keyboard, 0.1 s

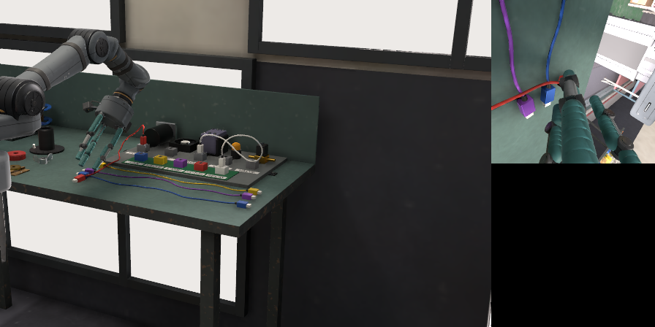R -441 501 1664, -38 72 -58, 53 -35 -77, 48. Base. Camera 555, 1 29 96, 100 -3 0

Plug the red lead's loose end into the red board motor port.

> a3 f6 s5 x14
